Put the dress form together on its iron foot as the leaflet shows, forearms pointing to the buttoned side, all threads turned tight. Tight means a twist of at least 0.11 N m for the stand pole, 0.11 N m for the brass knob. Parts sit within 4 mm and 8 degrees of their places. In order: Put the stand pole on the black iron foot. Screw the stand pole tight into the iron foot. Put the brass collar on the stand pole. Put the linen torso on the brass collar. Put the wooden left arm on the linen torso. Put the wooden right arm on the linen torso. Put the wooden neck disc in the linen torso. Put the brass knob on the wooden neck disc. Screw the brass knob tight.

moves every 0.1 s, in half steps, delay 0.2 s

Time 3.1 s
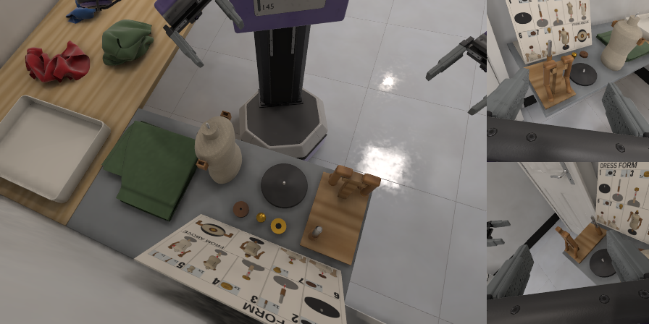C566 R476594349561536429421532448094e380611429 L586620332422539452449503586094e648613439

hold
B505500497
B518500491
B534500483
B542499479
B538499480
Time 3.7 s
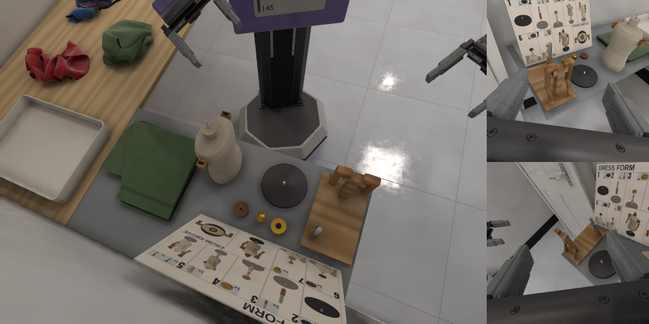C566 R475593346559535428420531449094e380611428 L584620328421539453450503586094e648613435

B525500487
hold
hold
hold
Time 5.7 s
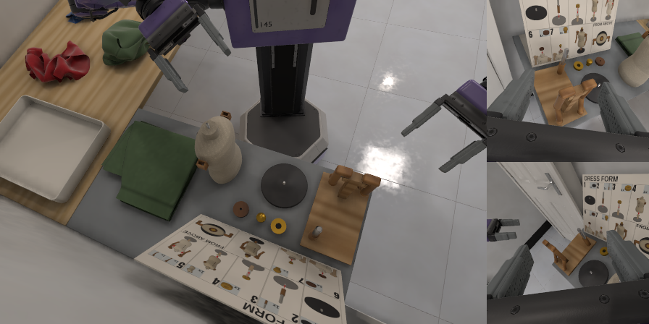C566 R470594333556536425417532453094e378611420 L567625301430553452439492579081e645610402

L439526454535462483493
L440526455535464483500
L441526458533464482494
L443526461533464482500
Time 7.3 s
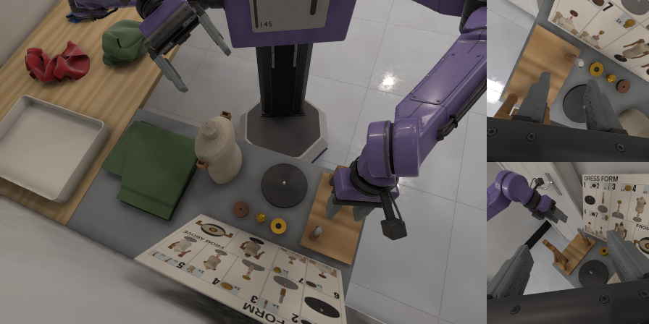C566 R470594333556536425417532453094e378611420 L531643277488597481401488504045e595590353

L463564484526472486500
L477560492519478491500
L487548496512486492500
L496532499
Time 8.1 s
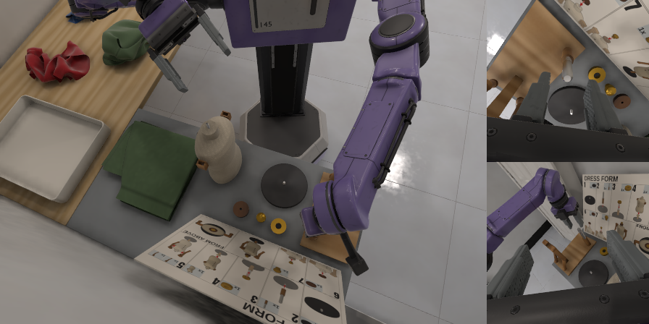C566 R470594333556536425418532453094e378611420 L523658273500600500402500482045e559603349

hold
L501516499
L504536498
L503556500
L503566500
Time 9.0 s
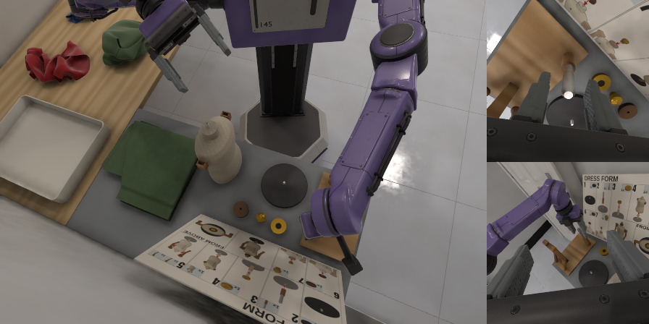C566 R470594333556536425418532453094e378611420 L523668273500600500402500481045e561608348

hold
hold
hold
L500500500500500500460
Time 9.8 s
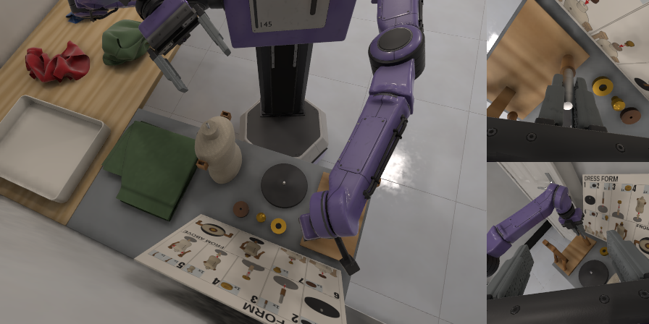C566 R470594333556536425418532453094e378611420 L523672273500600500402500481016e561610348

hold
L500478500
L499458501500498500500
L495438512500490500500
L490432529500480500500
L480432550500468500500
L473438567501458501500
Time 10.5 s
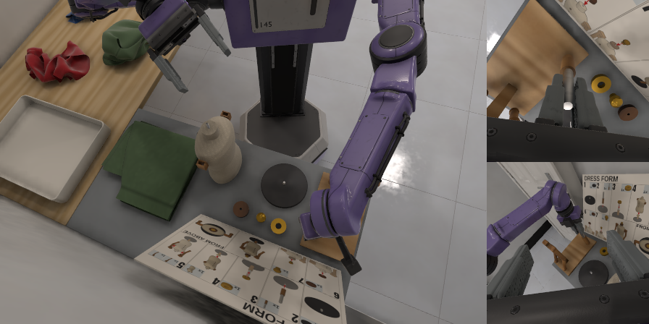C566 R470594333556536425418532453094e378611420 L523667273500600500402500480016e561607348

L465450582501450501500
L461460589501446501500
L459474593500444500500
L458486595500444500500
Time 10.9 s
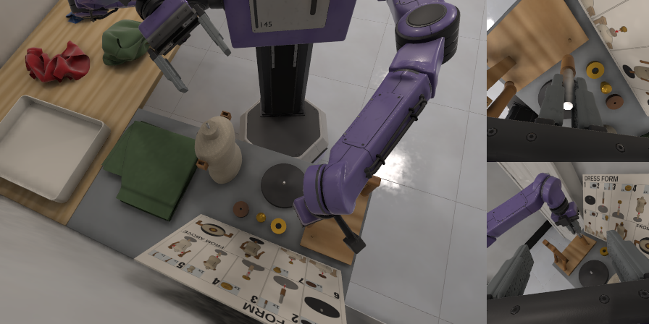C566 R470594333556536425418532453094e378611420 L520658281500600500408500462016e570598348

L458500595501446501500
L458512595501446501500
L459526591501448501500
L463538581500454500500
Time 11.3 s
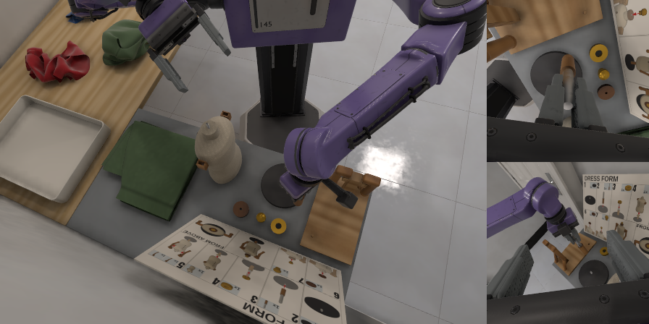C566 R469594333556536425418532453094e378611420 L513655295500600499422500437016e577593349

L472542562503464500500
L480542542501474501500
L491530522501484501500
hold
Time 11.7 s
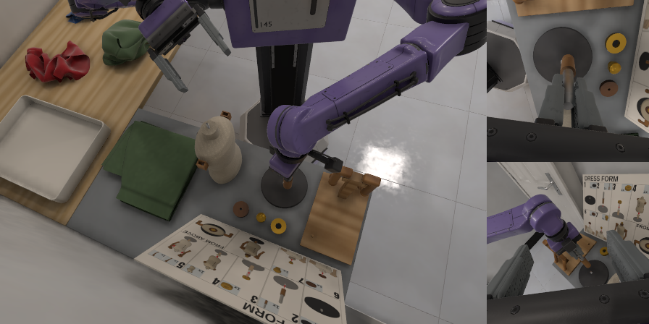C566 R470594333556536425418532453094e378611420 L507660308500600499441500420016e580594349

L499506504500496500500
hold
hold
hold
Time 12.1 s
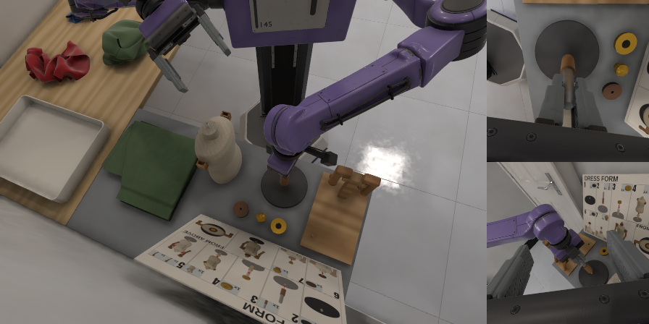C566 R470594333556536425418532453094e378611420 L506663310499600500446500416016e580596349

hold
L501502501
L501506501
L501508501
L501510501
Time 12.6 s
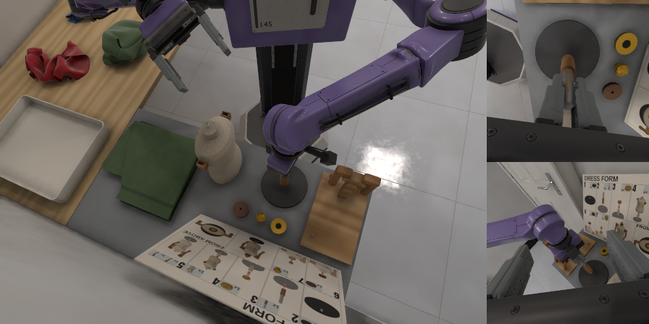C566 R470594333556536425418532453094e378611420 L506664311500600500447500415016e580596349

L500508500
L500508500
L500510500
L500510500
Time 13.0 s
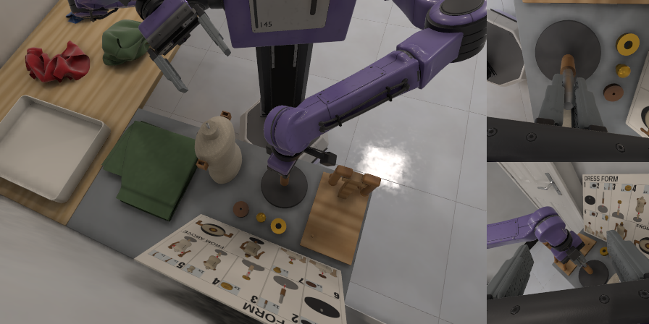C566 R470594333556536425418532453094e378611420 L506665311500600500447500415016e580596349

L500512500
L500510500
L501510501
L501508501
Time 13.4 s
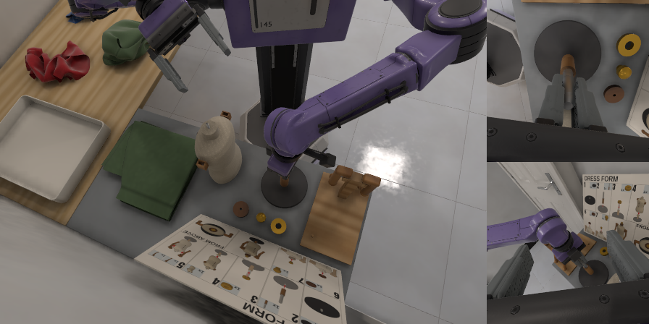C566 R470594333556536425418532453094e378611420 L506667311500600500447500415016e580597348

L501498501
hold
hold
hold
hold
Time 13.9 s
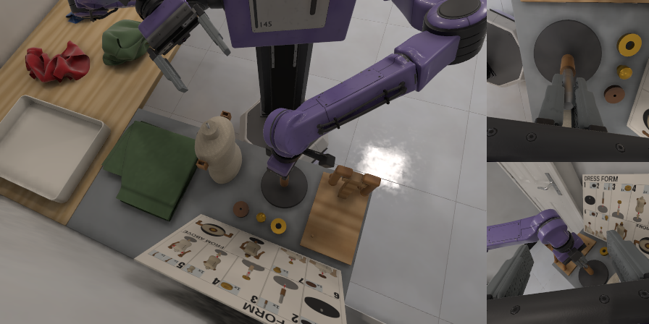C566 R469594333556536425418532453094e378611420 L506667311500600500447500415016e580597348

hold
L501498501500544500500
L501498501500588500500
L501498501500628500500
L501498501500644500500
L501498501500650500500
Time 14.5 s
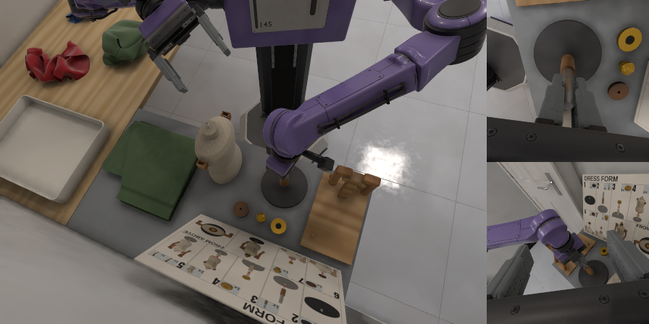C566 R469594333556536425418532453094e378611420 L506667311500600500434500425016e580597348

L501498501500652500500
L503498503500654500500
L503498503500654500500
L503498503500654500500
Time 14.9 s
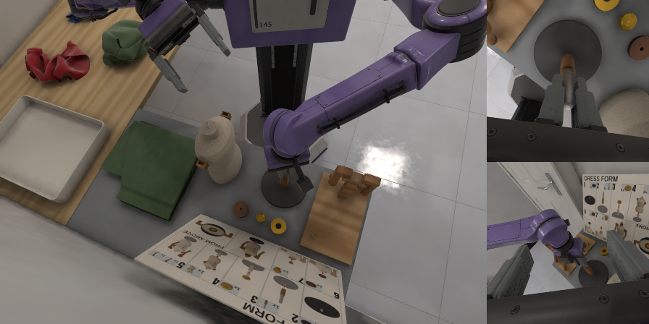C566 R469594333556536425418532453094e378611420 L506667311500600500400500491016e579596349

L504498501500654500500
L504498501500654500500
L504498501500652500500
L504498501500652500500
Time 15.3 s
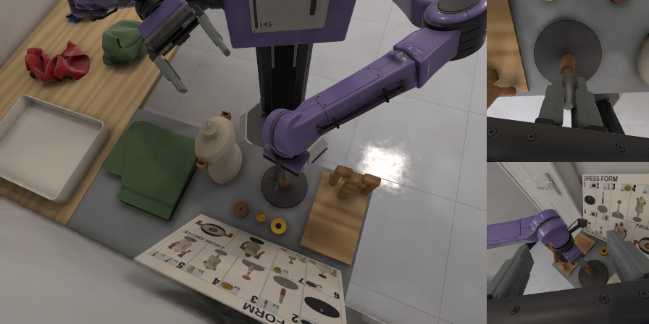C566 R469594333556536425418532453094e378611420 L506667311500600500424500565016e579595349

L504498501500652500500
L504498501500654500500
L504498501500654500500
L504498501500654500500
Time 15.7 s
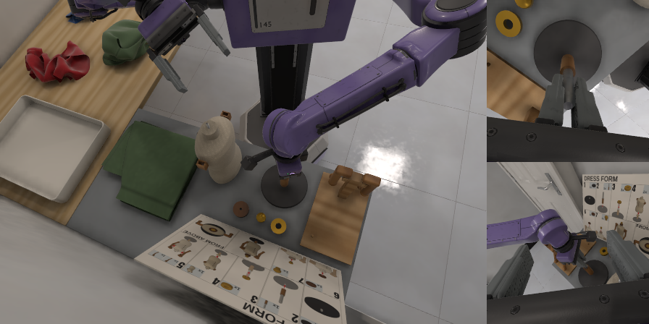C566 R469594333556536425418532453094e378611420 L506667311500600500494500600016e578594349

L503498500500654500500
L503498500500652500500
L503498500500652500500
L503498500500652500500
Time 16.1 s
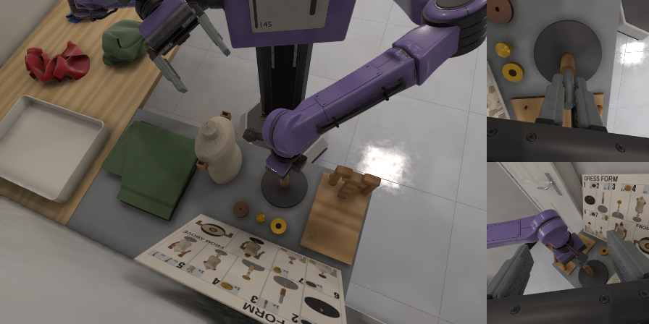C566 R469594333556536425418532453094e378611420 L506667311500600500567500574016e578593349

L503498500500646500500
L503496500500610500500
hold
L503496500500530500500
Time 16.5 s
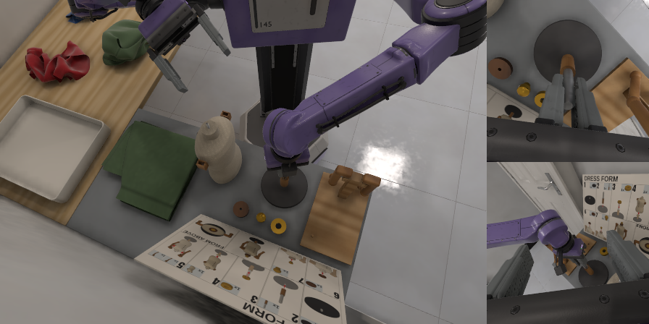C566 R469594333556536425418532453094e378611420 L506667311500600500600500504016e578593349

hold
hold
hold
L501498501
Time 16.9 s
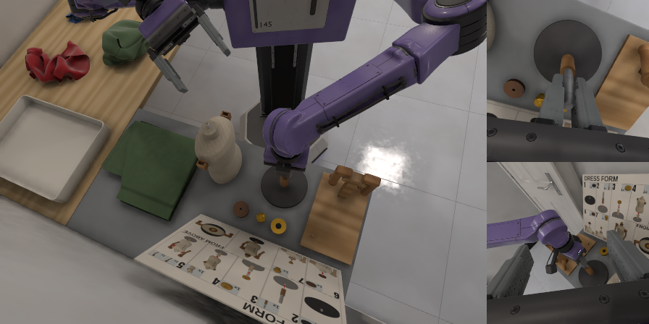C566 R469594333556536425418532453094e378611420 L506667311500600500597500476016e578593349

hold
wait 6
L501498501500500500512
L501500501
hold
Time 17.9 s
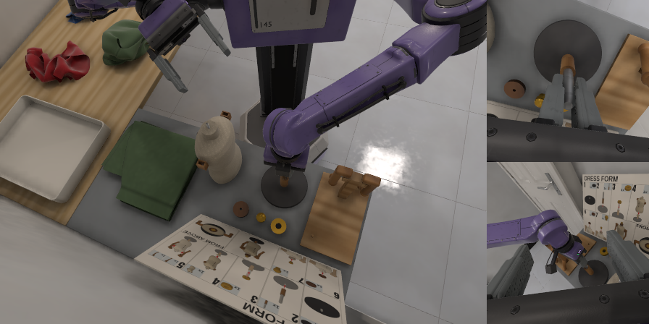C566 R469594333556536425418532453094e378611420 L506667311500600500597500475016e578593349

L500500500500492500500
L500500500500478500500
L500500500500446500500
L500500500500408500500
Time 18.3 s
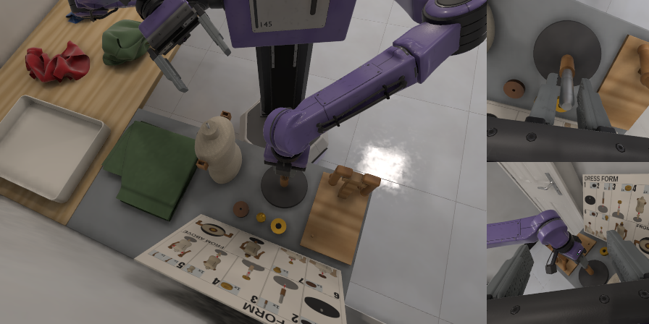C566 R470594333556536425418532453094e378611420 L506667311500600500597500477028e578593349

L500500500500376500500
L500500500500356500500
L500500500500348500500
L500500500500346500500
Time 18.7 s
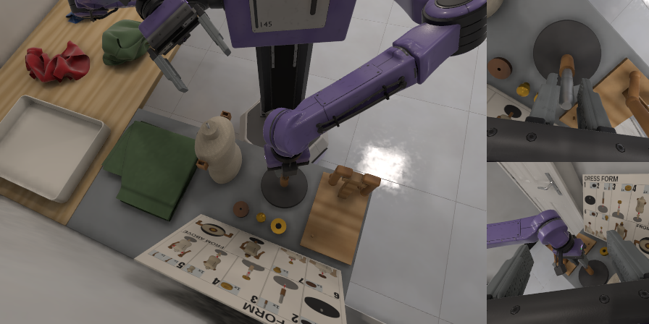C566 R470594333556536425418532453094e378611420 L506667311500600500597500523028e578593349

L501500501500346500500
L501500501500346500500
L501500501500344500500
L500500500500344500500
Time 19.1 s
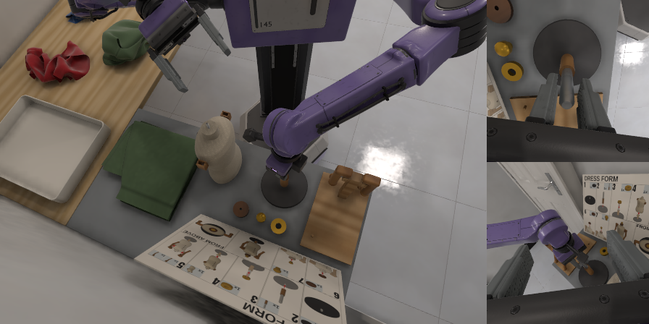C566 R469594333556536425418532453094e378611420 L506667311500600500551500586028e578594349

L500500500499344501500
L500500500499344501500
L500500500500344500500
L500500500500344500500
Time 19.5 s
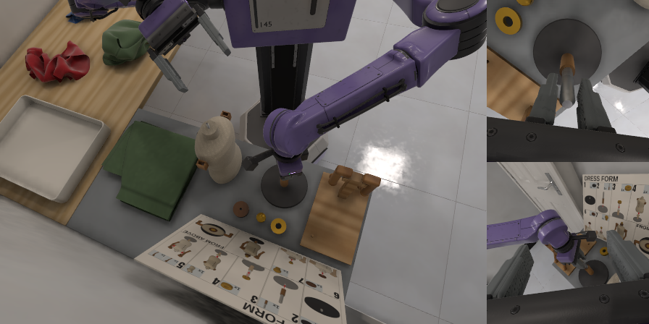C566 R469594333556536425418532453094e378611420 L506667311500600500472500596028e579595349

L500500500500346500500
L500500500500346500500
L500498500500346500500
L500498500500344500500
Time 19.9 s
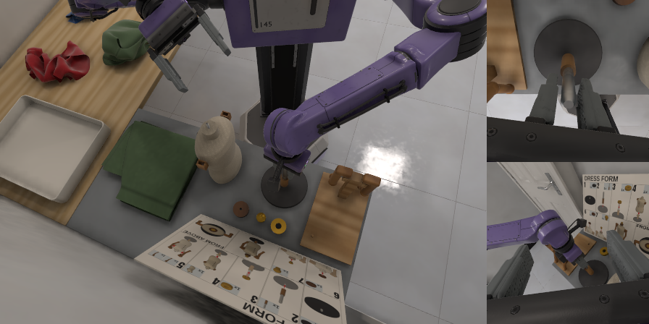C566 R469594333556536425418532453094e378611420 L506668311500600500411500545028e579596349

L500500500500344500500
L500500500500344500500
L500500500500344500500
L500500500500344500500
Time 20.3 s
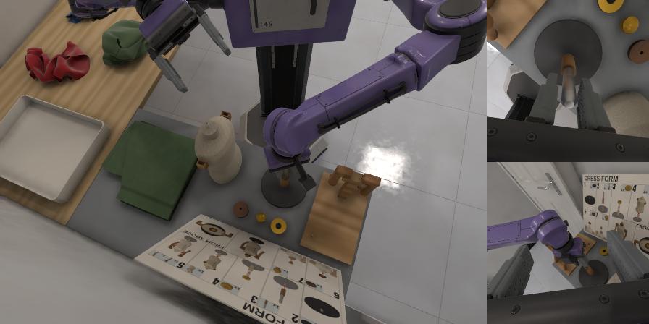C566 R470594333556536425418532453094e378611420 L506667311500600500406500465028e580597348

L501500501500362500500
L501500501500390500500
L501500501500428500500
L500500500
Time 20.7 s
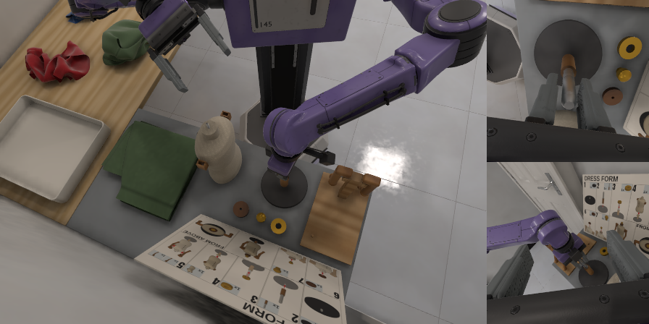C566 R470594333556536425418532453094e378611420 L506667311500600500458500409028e580599348

L500500500500482500500
L500500500500494500473
L500500500
hold
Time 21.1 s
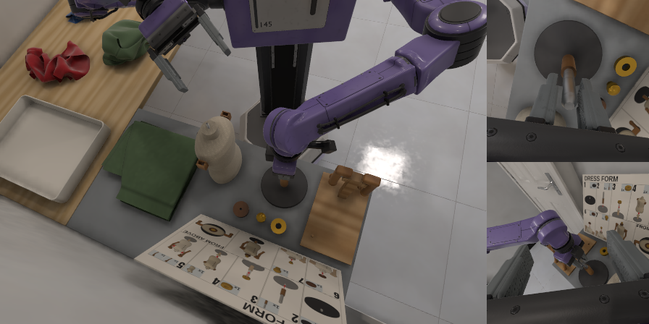C566 R470594333556536425418532453094e378611420 L506667311500600500481500402028e580599348

hold
hold
L500500503500528500500
L500500503500570500500
L500500503500612500500
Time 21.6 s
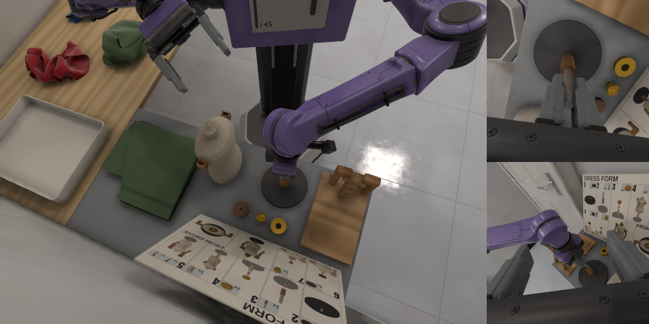C566 R469594333556536425418532453094e378611420 L506667311500600500481500402016e580600348

L500500503500636500500
L500500503500648500500
L500500503500652500500
L500500503500652500500
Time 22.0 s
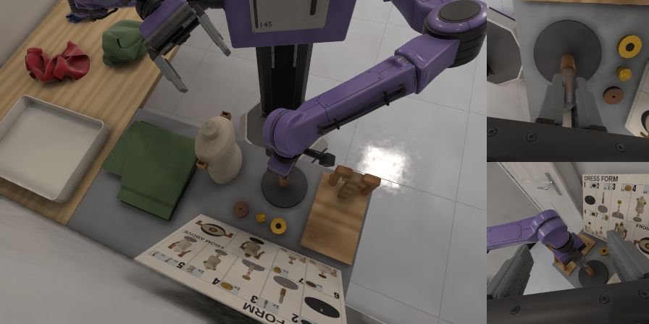C566 R469594333556536425418532453094e378611420 L506667311500600500441500419016e580599348

L502500504500652500500
L502500504500652500500
L502500504500654500500
L502500504500654500500
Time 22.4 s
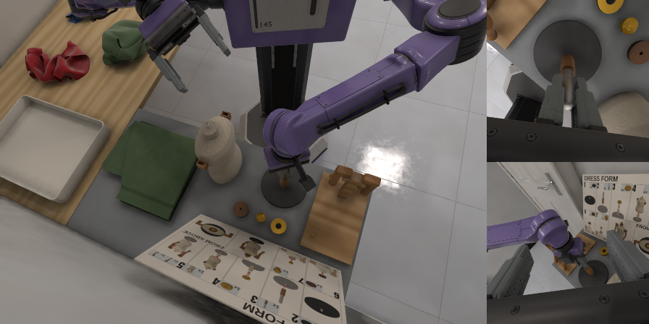C566 R469594333556536425418532453094e378611420 L506667311500600500401500485016e580597348

L503500503500654500500
L503500503500654500500
L503498503500652500500
L503498503500652500500
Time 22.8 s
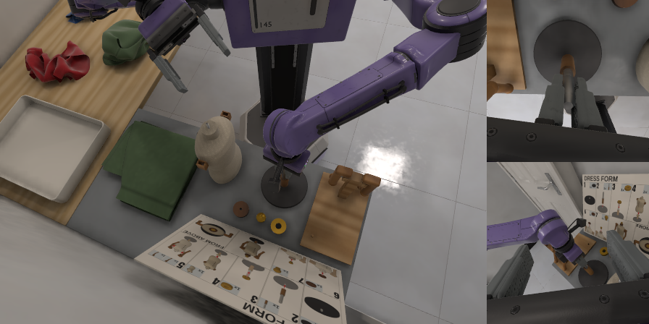C566 R469594333556536425418532453094e378611420 L506667311500600500420500560016e579596349

L503498503500652500500
L503498503499654499500
L503498503499654499500
L503498503500654500500
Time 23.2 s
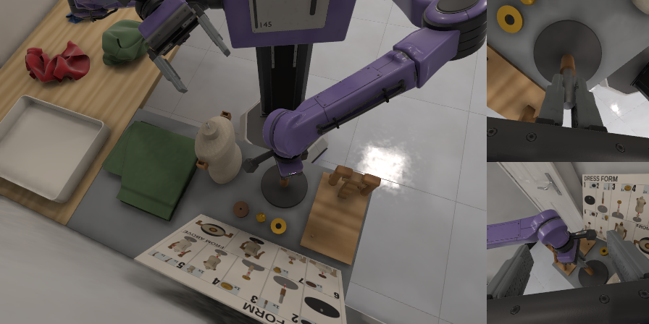C566 R469594333556536425418532453094e378611420 L506668311500600500487500599016e579595349

L503498503500652500500
L503498503500652500500
L503498500500652500500
L503498500500654500500
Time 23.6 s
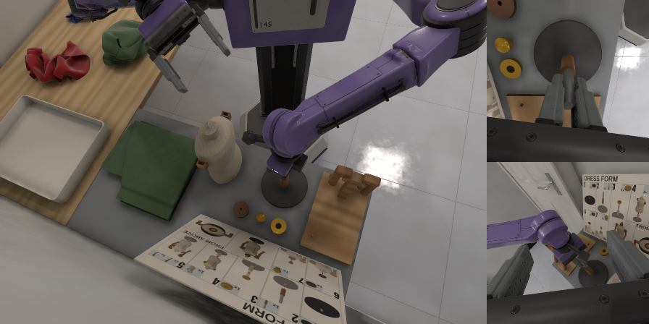C566 R469594333556536425418532453094e378611420 L506668311500600500562500579016e578594349

L503498500500652500500
L501498501500626500500
L501498501500582500500
hold
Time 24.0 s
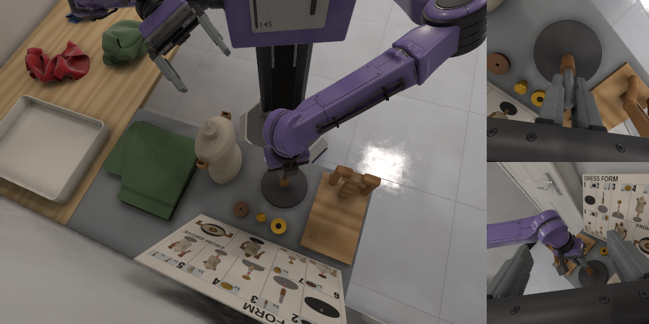C566 R469594333556536425418532453094e378611420 L506668311500600500599500511016e578593349

hold
hold
hold
L501498501500500500512
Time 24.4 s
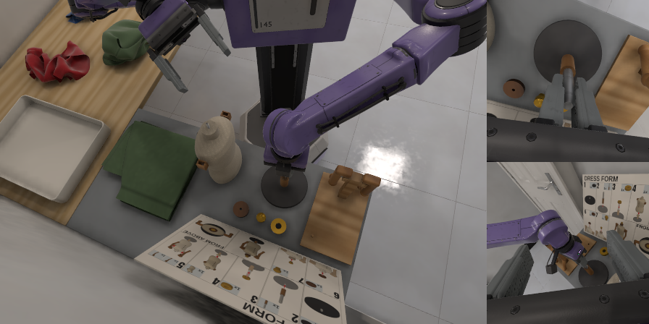C566 R469594333556536425418532453094e378611420 L506668311500600500597500476016e578593349

hold
hold
L500500500500474500500
L500500500500432500500
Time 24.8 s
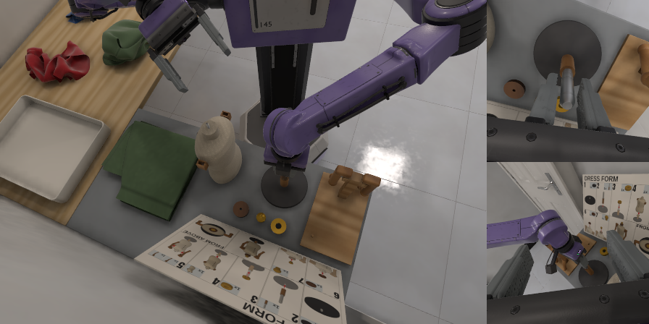C566 R470594333556536425418532453094e378611420 L506667311500600500597500476028e578593349

L500500500500394500500
L500500500500368500500
L500500500500360500500
L500500500500356500500
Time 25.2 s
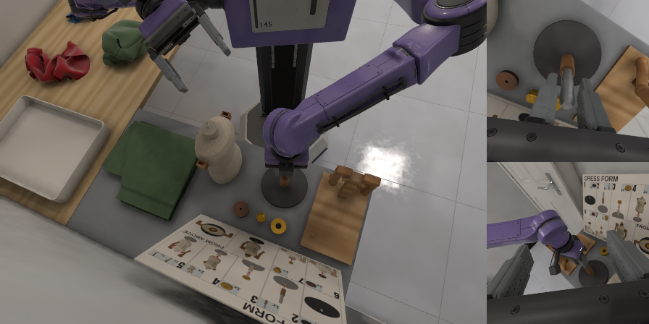C566 R469594333556536425418532453094e378611420 L506667311500600500600500501028e578593349

L501500501500354500500
L501500501500354500500
L501500501500354500500
L500500500500354500500
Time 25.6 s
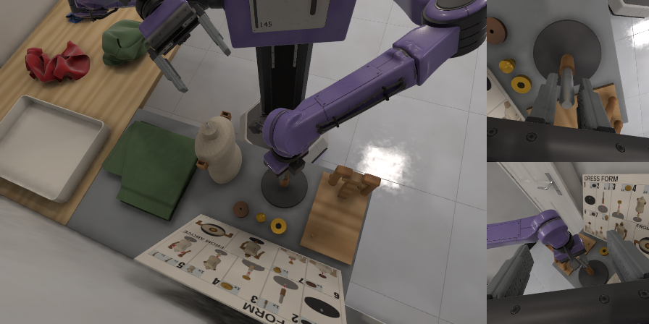C566 R469594333556536425418532453094e378611420 L506667311500600500573500568028e578594349

L500500500500354500500
L500500500500354500500
L500500500500354500500
L500500500500354500500
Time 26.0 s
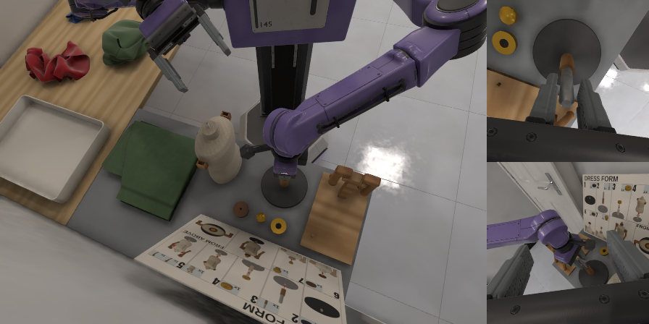C566 R470594333556536425418532453094e378611420 L506667311500600500505500600028e579595349

L500500500499354499500
L500500500499354499500
L500498500500354500500
L500498500500354500500
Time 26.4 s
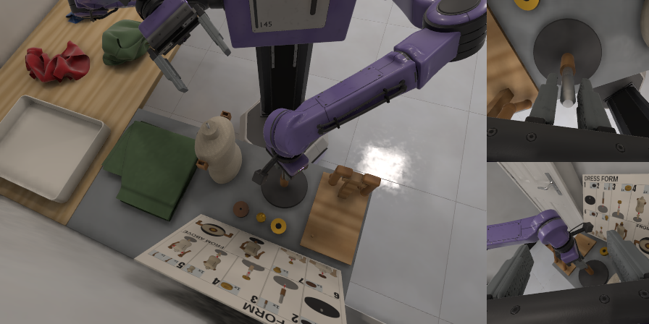C566 R470594333556536425418532453094e378611420 L506667311500600501434500575028e579596349

L500500500500354500500
L500500500500354500500
L500500500500354500500e500500500
L500500500500354500500
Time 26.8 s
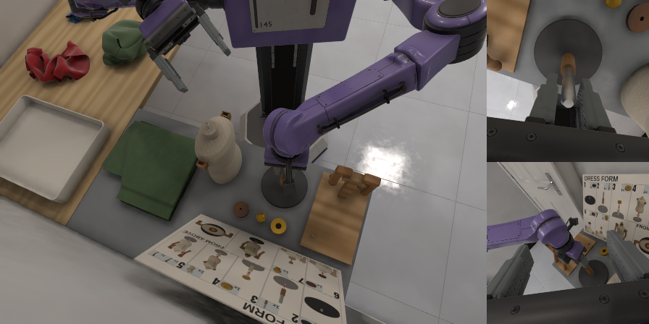C566 R470594333556536425418532453094e378611420 L506667311500600500400500508028e580597348

L500500500500354500500
L501500501500354500500
L501500501500370500500
L501500501500394500500
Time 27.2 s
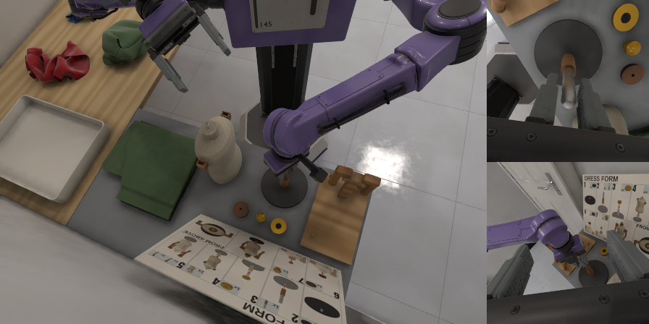C566 R469594333556536425418532453094e378611420 L506667311500600500423500437028e580597348

L500500500500428500500
hold
hold
L500500500500494500473
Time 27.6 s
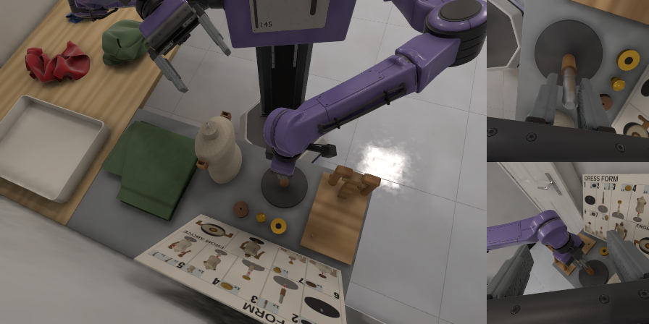C566 R470594333556536425418532453094e378611420 L506667311500600500473500404028e580599348

hold
hold
hold
hold
